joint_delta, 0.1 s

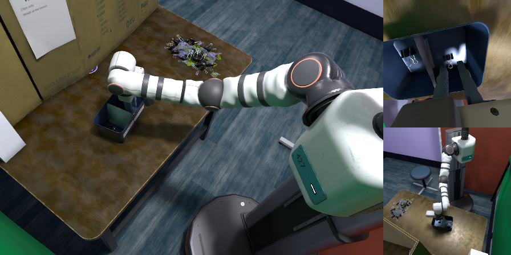R joints 35 28 55 22 -96 11, 452 -428 55, -5 0 -100, -45 -89 2, 22. Torso joints 781. Camera 460 147 822, -23 -51 -83, -97 20 14

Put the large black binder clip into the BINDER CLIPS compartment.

R504514585517419522500
